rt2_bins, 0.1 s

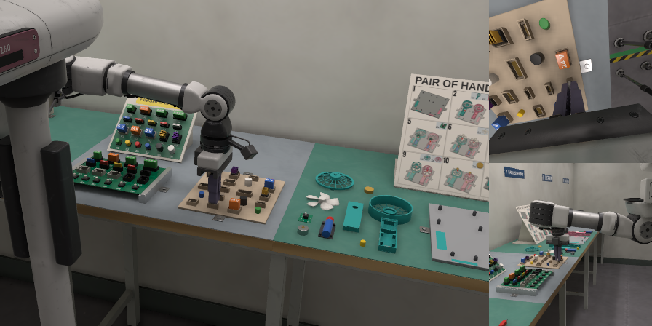R 618 -250 835, 0 1 -100, -100 4 0, 4. Camera -449 -550 1427, 89 19 -41, 23 -97 5

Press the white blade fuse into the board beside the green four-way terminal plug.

0 130 133 135 128 128 128 255
